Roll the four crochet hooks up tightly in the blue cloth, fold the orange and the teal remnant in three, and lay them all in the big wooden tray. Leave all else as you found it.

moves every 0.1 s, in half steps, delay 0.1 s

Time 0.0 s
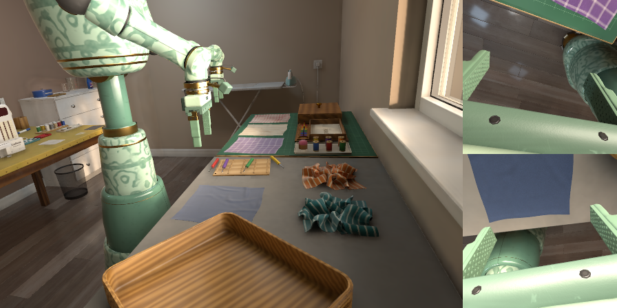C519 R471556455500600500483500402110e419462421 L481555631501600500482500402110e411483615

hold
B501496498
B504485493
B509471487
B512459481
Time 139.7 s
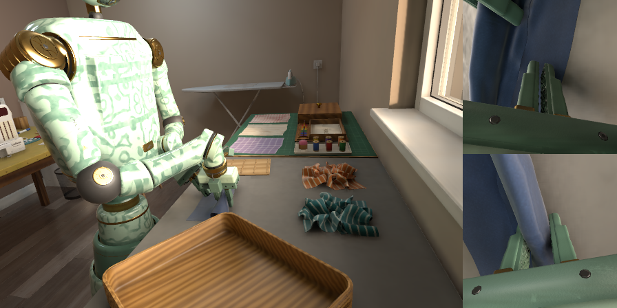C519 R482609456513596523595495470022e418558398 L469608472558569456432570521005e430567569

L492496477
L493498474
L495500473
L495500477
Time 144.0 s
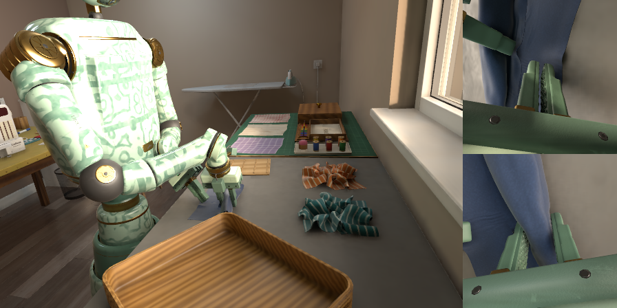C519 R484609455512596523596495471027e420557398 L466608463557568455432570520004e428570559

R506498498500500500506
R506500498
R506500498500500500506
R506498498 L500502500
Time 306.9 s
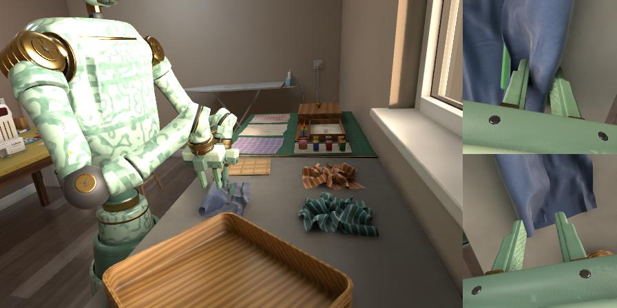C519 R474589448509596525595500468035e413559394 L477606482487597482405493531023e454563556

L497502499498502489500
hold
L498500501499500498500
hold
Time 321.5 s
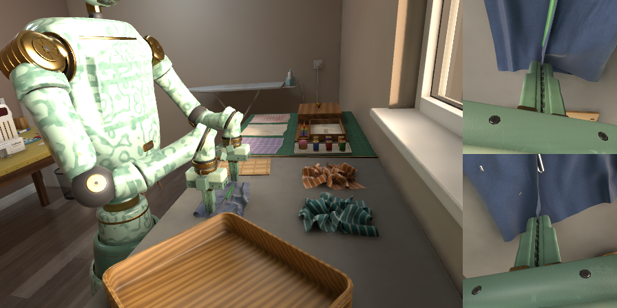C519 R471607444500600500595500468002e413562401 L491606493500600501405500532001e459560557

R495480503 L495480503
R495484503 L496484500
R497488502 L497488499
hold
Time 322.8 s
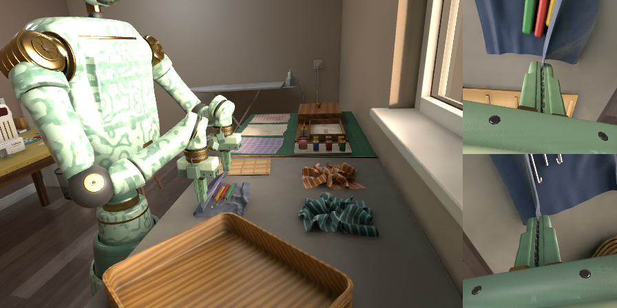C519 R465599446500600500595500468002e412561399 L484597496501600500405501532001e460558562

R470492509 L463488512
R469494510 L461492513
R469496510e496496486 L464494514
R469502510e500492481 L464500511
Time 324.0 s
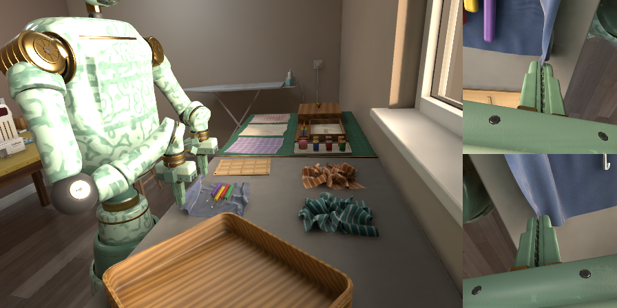C519 R448604452500600500595500468002e404563396 L463602503500600499405500532001e447561573

R489522502 L489526505
R492518503 L492520503
R494512502 L494514502
L497508502
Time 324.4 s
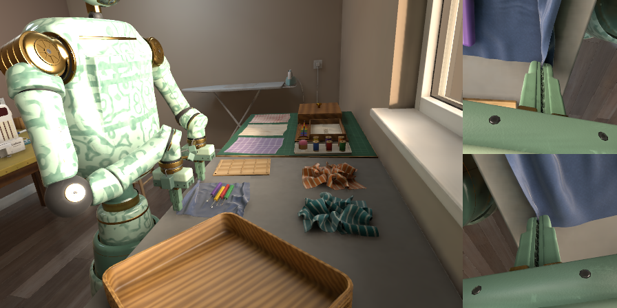C519 R445609453500600500595500468002e400564397 L460608504500600499405500532001e443561574

hold
R500500500 L500500500
hold
R498500501500500500511 L500498500500500500511
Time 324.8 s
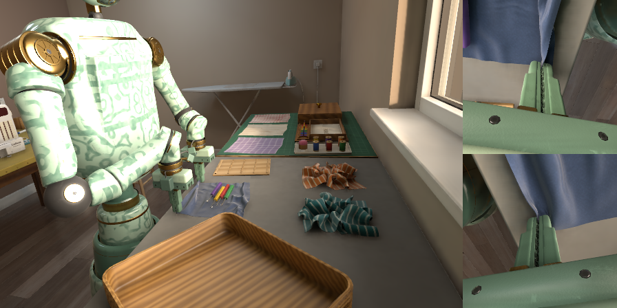C519 R445609453500600500595500468002e400564397 L459609504500600499405500532001e442561574

R498498501
R500494500500500500506 L500496500502500499517
L500494500
R500494500 L499492498
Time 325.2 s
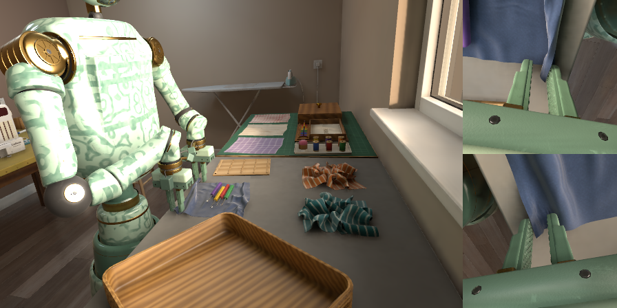C519 R445609453500600500595500468019e400564397 L459609504500600500405500532018e442561574

R500486500 L500486500
R503476501499498498497 L502476499
R514468503 L510468494
R529466505 L519468485
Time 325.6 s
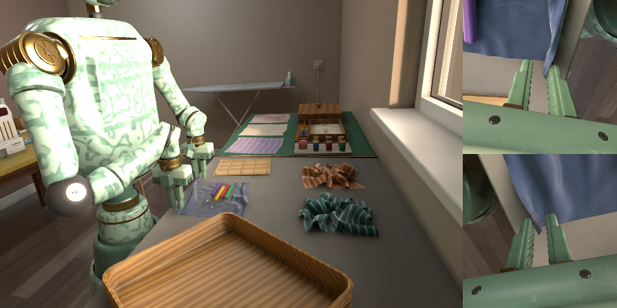C519 R445605453500600500595500469016e401564397 L460605504500600500405500532018e444561574

R543472508e542494518 L529474479500498500500
R554482511500498500496e543494523 L534482476
R554492511500498500500e539494525 L536492478
R550500511e532496525 L534500479
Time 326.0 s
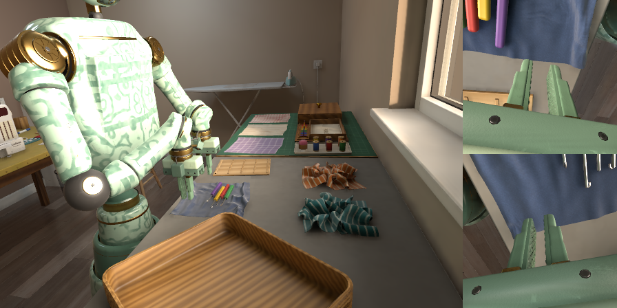C519 R455600455500600500595500469012e409563400 L466600499500600500405500531018e450561569

R548508512 L532506480
R548512512500498500500 L532508480500500500500
R542516511 L530512484
R537518510501498497497 L524514485e499506479
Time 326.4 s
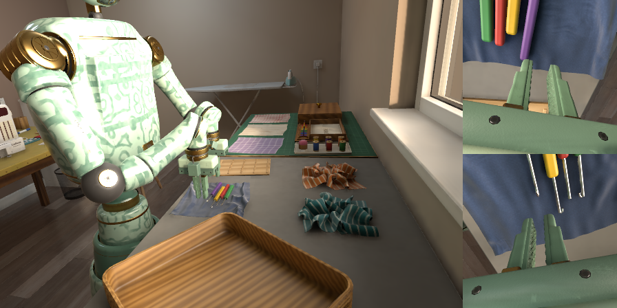C519 R466602458499600500596501470012e416562405 L473602495500600500405500531018e453561563

R528518506 L519512488
R518514505 L512510493
R509506504 L507506496
hold
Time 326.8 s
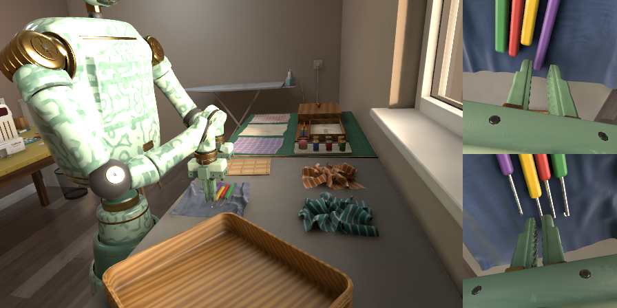C519 R471606459500600500596500471007e419561409 L477604493500600500405500531018e453562560

R500500500
hold
hold
hold
R498502501 L500502500
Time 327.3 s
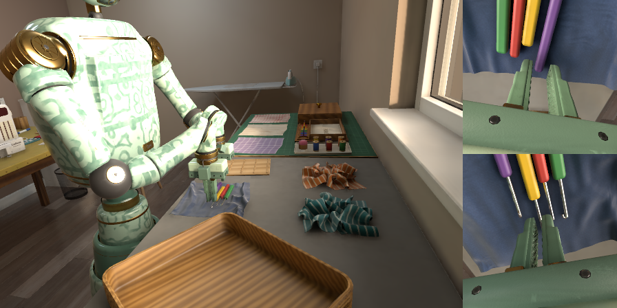C519 R471606459500600500596500471007e419561409 L477604493500600500405500531018e453562560

R498504501 L500508500
R500508500 L498512501
R500512500 L498514501
R497512499501500502500 L498514501
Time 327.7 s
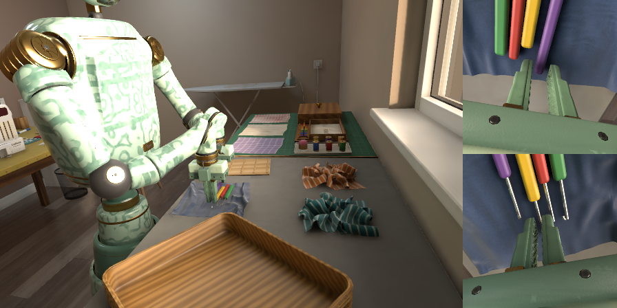C519 R471607459500600500596499471007e419561409 L477606493500600500405500531018e453562560

R497508499 L498512501
R500506500 L498508501
R500504500 L500506500
hold
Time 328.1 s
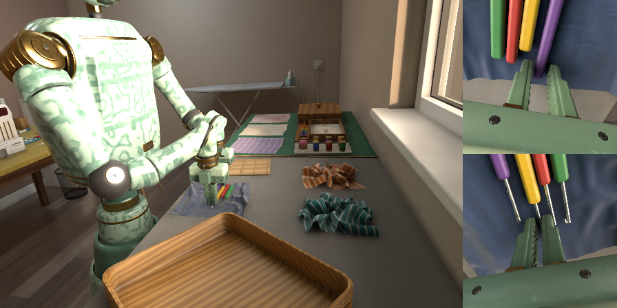C519 R471609459500600500596500471007e419562409 L477609493500600500405500531018e452563560

hold
L498500501
hold
R500500500500502500497 L500500500500500500497
hold
L500498500500500500497
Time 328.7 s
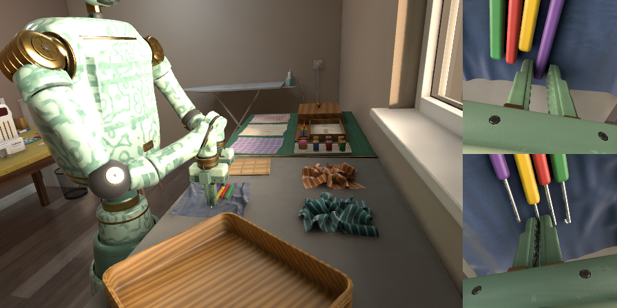C519 R471610459500600500596500470003e419562409 L477609493500600500405500531015e452563560

hold
L498500501500500500497
hold
L500500500500500500497
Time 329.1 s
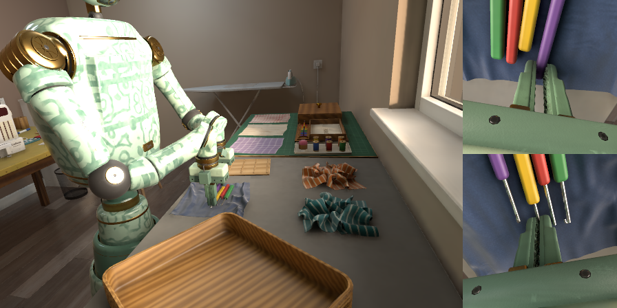C519 R471610459500600500595500470003e419562409 L477609493500600500405500531010e452563560

L500498500
hold
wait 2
R498496501 L500492500
R498492501 L500484500
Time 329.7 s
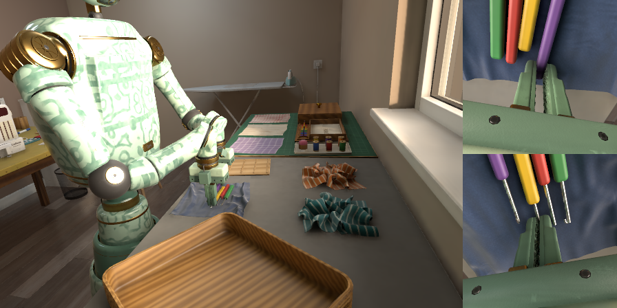C519 R471610459500600500595500470003e419562409 L477609493500600500405500531010e452563560

R497490499497498499500 L500476500
R499488498 L499472498
R501486497 L504474495
R502486496 L510476494500498500500
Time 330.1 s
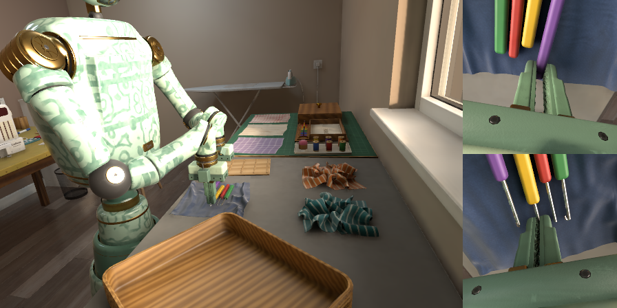C519 R471608459500600499596500471003e419561409 L477605493500600500405500531010e454562560

R506490494 L519480488
R507492493 L525484487500498500500e515496479
R509496492 L526492486
R507498493500498500500 L524498485498498501500
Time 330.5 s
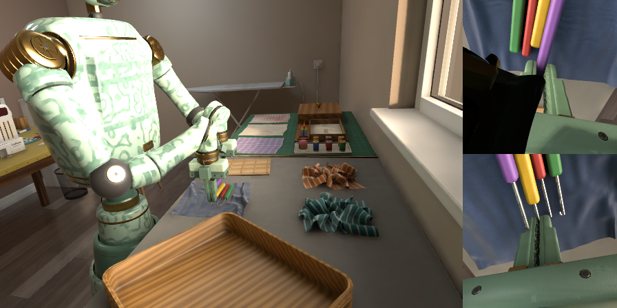C519 R472605458500600499596500471003e420561408 L481600491500600500405500530010e457561557

R506500494 L523500488500496500500
R503500498 L521502489
R503500498 L515504490
R504502500 L509504492
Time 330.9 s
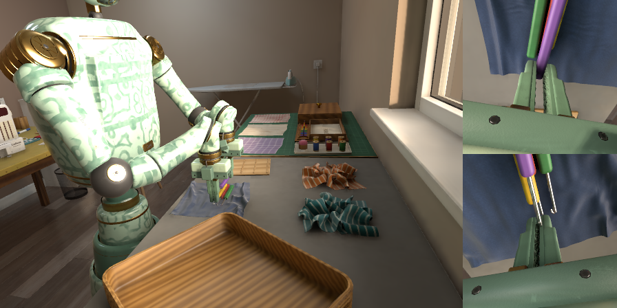C519 R474605456500600499596500472003e421560408 L486601488500600501404499529010e459560554

L505504497
hold
R498498501 L499500498498498501500
hold
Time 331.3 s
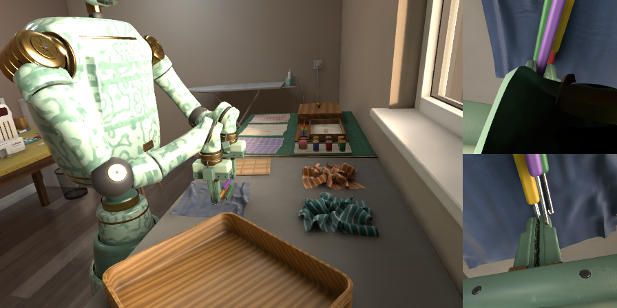C519 R475606456500600499596500472003e421560408 L487601487500600501404500529010e460560552

hold
L498498501
R497500502502500499500 L499500503499498498500
L500500504
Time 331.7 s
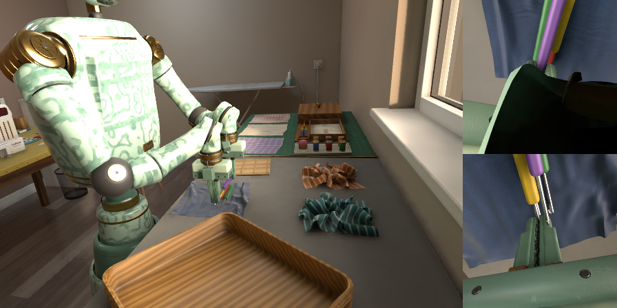C519 R474606456500600499596500472003e421560408 L487601487499600500404499528010e460560553

R498502501
L502500503
R497502499502500499506 L502500503500498500500
hold
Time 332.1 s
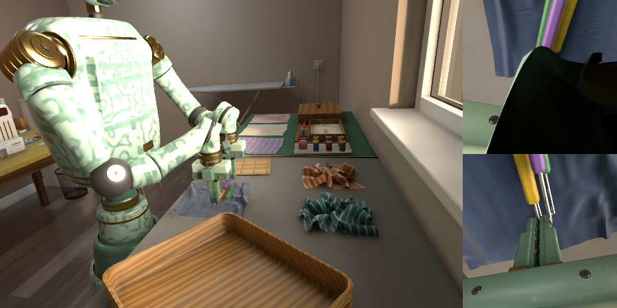C519 R474606456500600500596500472003e421560408 L488602488500600500404500528010e459560553

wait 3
R500498500
hold
R500496500
R500492500
R500484500
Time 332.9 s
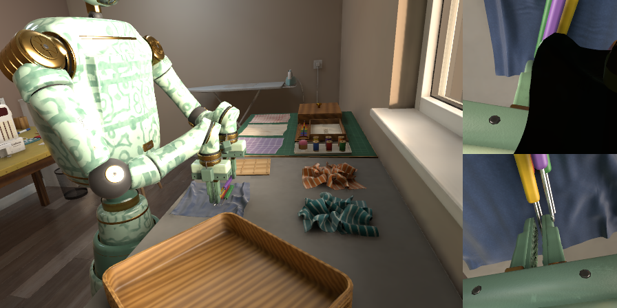C519 R474606456501600501596499472007e420560407 L488602488500600500404500527010e459560553

R499476498500500500506
R503470493e508496497 L500500500
R510470486e511494495 L500504500
R526476477501498502500e516488492 L500508500
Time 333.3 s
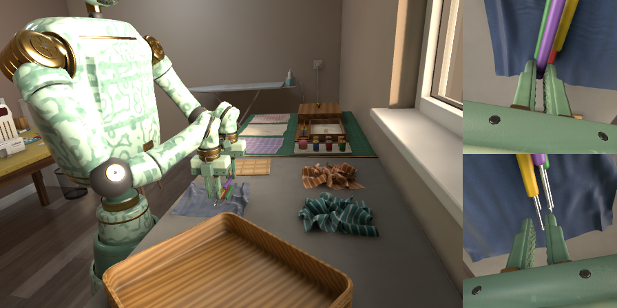C519 R474601455501600500596499472013e421559406 L488602488500600500404500527010e459560553

R536484468501498502504 L498510501
R539492468500498500500 L498510501
R538498471 L500510500
R538506474500498500500 L500508500
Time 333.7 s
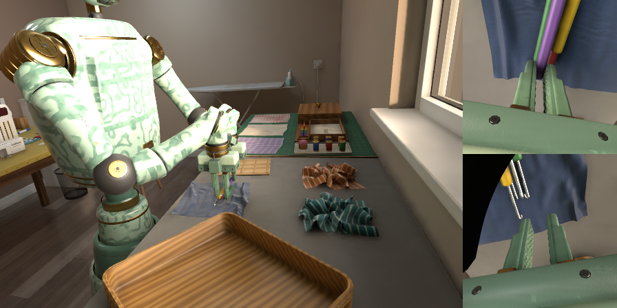C519 R481598449500600501596500473017e425557404 L488604488500600500404500527010e458561554

R537512477500498500504 L499506498
R532516480499498498500 L500504500
R527516483 L498504501
R520514487
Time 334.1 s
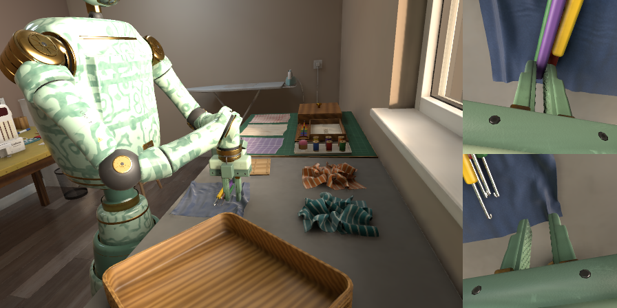C519 R489600444500600501597500475021e428554405 L488605488500600500404500527010e458561553

R515512493 L498502501
R508506497
hold
hold
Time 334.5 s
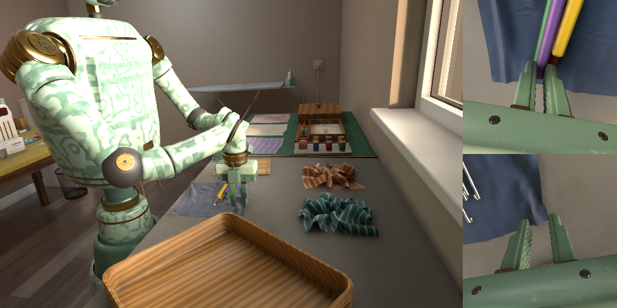C519 R492603442500600500597500475021e429554405 L488606488500600500404500527010e458561554

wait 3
L499500498
hold
L500502500500502500500
L500502500500502500504
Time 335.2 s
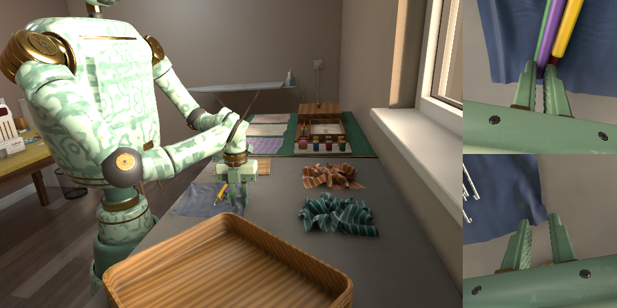C519 R492603442501600500597500475021e429554405 L488606488500600500404500527010e458561553

hold
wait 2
L500498500
L500496500
R500500500500500500503 L501494502500500500503
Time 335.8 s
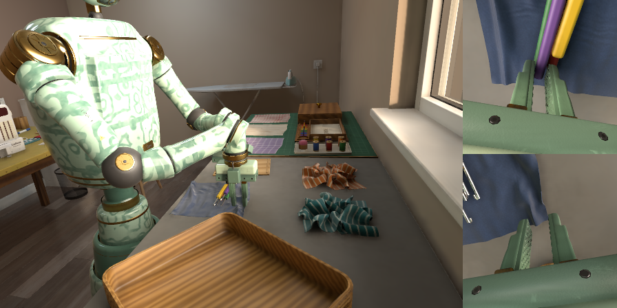C519 R492603442501600500597500475021e429554405 L488606488500600500404500528014e458561553

R501502497 L502490506
R501506497499498503500 L504484514
R500510496 L514482522
R500510496499498503500 L525484524500496500504e507494512
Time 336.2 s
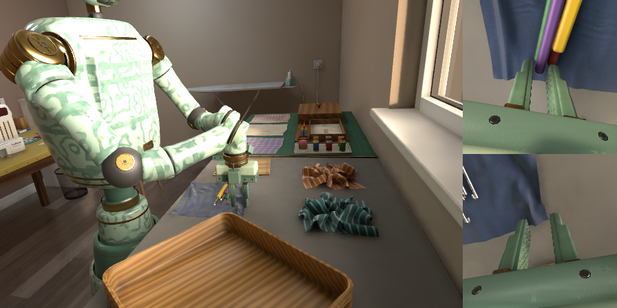C519 R493604442500600500597500475024e430554406 L488604490500600500404500528017e458561555

R500510496499498503500 L536492515501494502500
R501510497501498502500 L540500503501494502500
R501508497 L543510497501494502500
R499508498501500502500 L539520494501492502503
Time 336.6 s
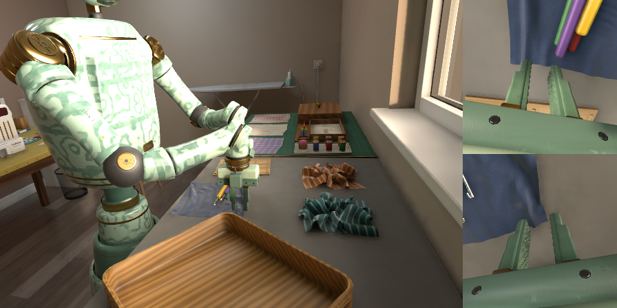C519 R493606441498600500597502477024e430554406 L495603493499600500403499525021e461559555

R499510498 L527524495501494502500
R499510498 L515522498
R498512501 L504520500
R498512501 L500516500
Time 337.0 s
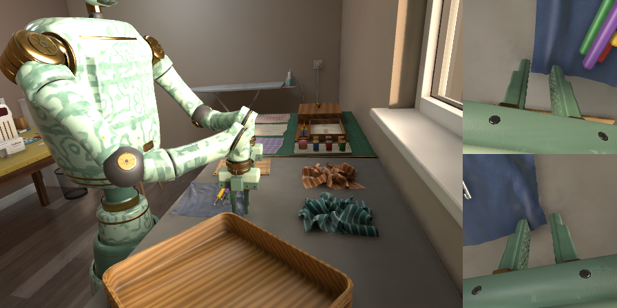C519 R493608440497600501597503477024e430554406 L502607492497600501402497521024e463558551

L499508498
L499502498
hold
hold
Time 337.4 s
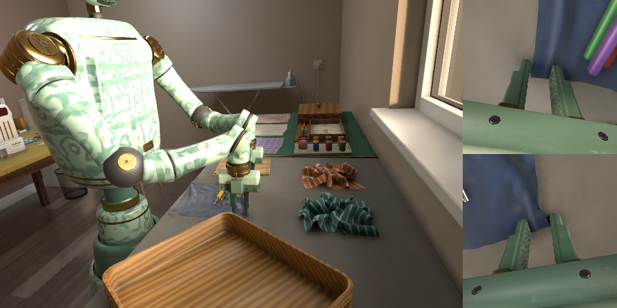C519 R493610441497600501597503477024e430554407 L502610491498600501402498521024e462559551

L498500501
R500504500 L498504501
R500508500 L500508500
R498508501 L500508500
R497506499
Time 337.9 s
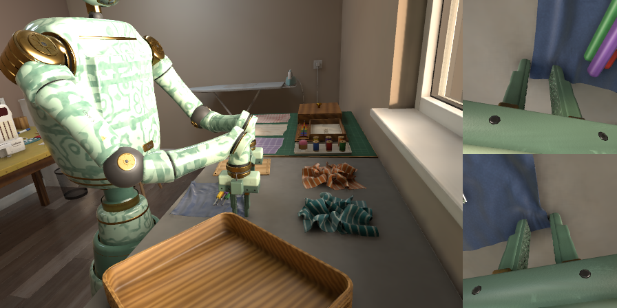C519 R493611441497600501597503477024e430554407 L502611492498600501402498521024e462559551

hold
R498504501500500500495 L498504501498500501495
R497504499
R496504500500500500496 L498502501500498500496
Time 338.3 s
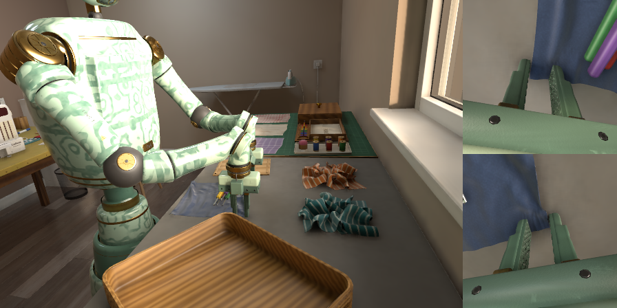C519 R493611441497600501597503477019e430554407 L502611492497600500402497521019e462559551

L497502502
R496502500500500500497 L496504500500500500497
R494502502 L494502502
R496504500498500501497 L494502502500500500497
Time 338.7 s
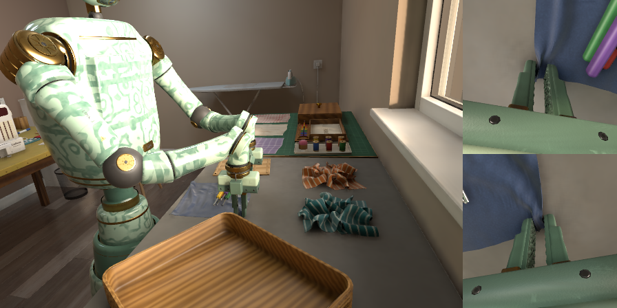C519 R492611441497600501597503477012e429554407 L501611492497600500402497520012e462559551

R496504500 L494504502
R496504500500500500497 L496504500500500500497
R493502500 L494504502
R493504500500500500495 L494502502
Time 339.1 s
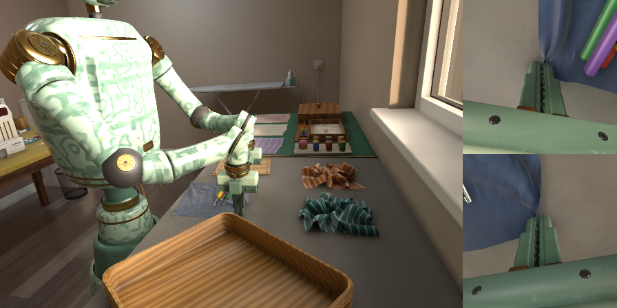C519 R492611441497600501597503477003e429555407 L501611492498600500402498520002e462559552

hold
L496504500
R496502500
hold
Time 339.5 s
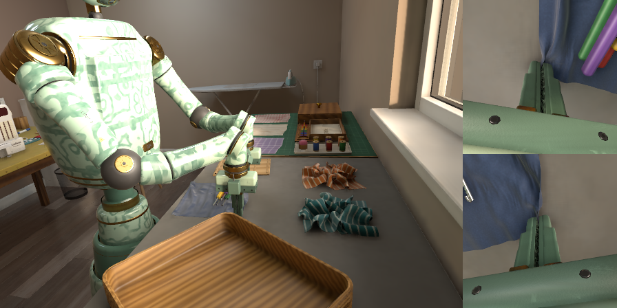C519 R491611441498600501597503476002e428555406 L500611492498600500402498520002e461559552

hold
R500504500 L498502501
hold
L498504501
R500502500
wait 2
L498502501
hold
R500504500
L498504501
R500502500
hold
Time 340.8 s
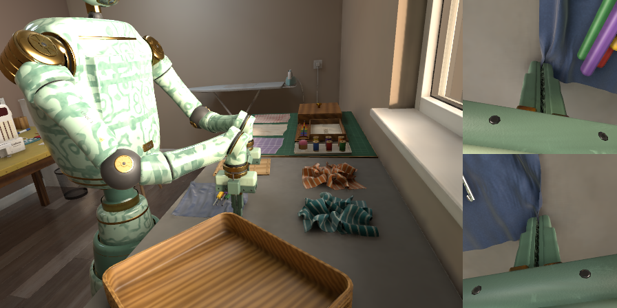C519 R491611441497600501597503477002e428555406 L500611492498600500402498520002e461559552

hold
hold
R500504500
L498502501
hold
R500502500 L500504500
hold
hold
hold
R500504500 L500502500
hold
hold
R500502500
L500504500
hold
R500504500
L500502500
hold
hold
R500502500
L500504500
hold
hold
R500504500 L500502500
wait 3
R500502500 L500504500
hold
hold
R500504500 L500502500
hold
hold
R500502500
L500504500
hold
hold
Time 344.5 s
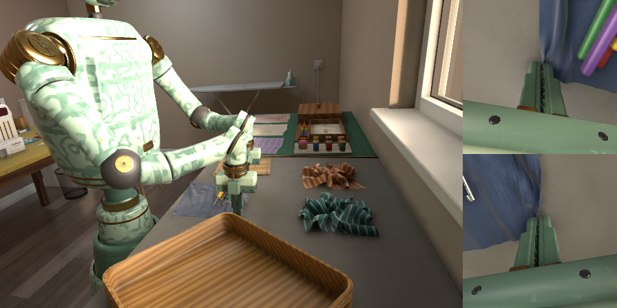C519 R491611441497600501597503477002e428555406 L500611492497600500402497520002e461559552

R498496501 L500498500
R498488501499500498500 L498492501501502497500
R497478502500500496500 L498486501500504496500
R494472502500500496500 L497480502
R489470502 L494478502501502497500
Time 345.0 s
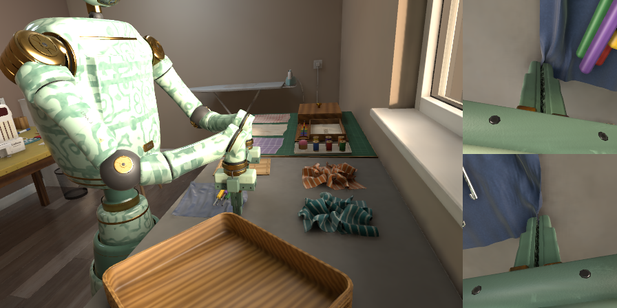C519 R490608441499600500597501476002e428555405 L500609492499600500402499522002e461559553

R486470504500502500500 L492480503
R483474506 L490484504500502500500
R481476507500502500500 L488484503
R479480508 L486486504500502500500
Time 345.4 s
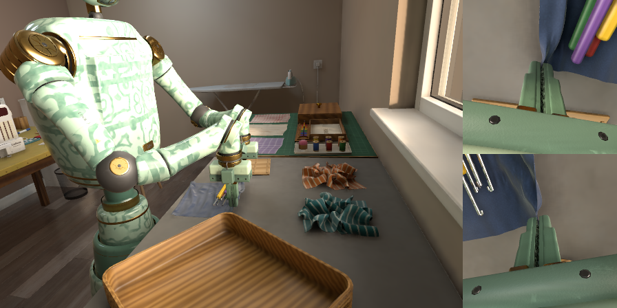C519 R488602442500600500597500476002e427555403 L498605493500600500403500523002e462559555

R477484508 L486488504
R474486507498502501500 L484488505500502500500
R470486509 L483490506
R470490512501502502500 L483492506500502500500
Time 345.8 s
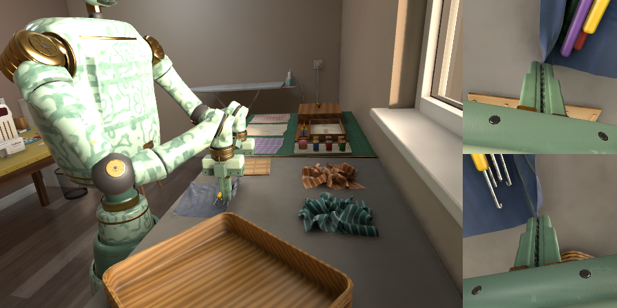C519 R483598444500600500597500474002e425556401 L495602494500600500403500524002e461559557

R471494511 L483496506
R472500508500502500500 L483500506501502502500
R470504509 L483502506
R469510510 L483502506500502500500
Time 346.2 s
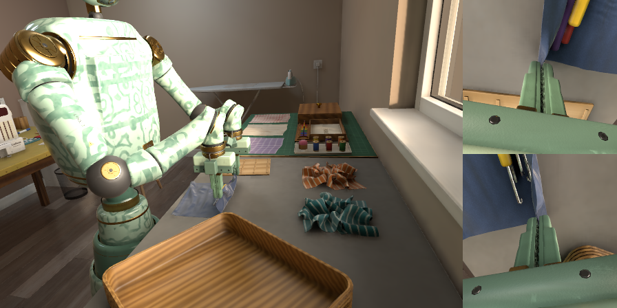C519 R477597446500600500596500473002e422556400 L492601495500600500403500526002e460559559

R472512508 L484504505500502500500
R477516508e480514506 L486506504500502500500
R481518507e479514508 L486508504500502500500
R485520507 L489508505
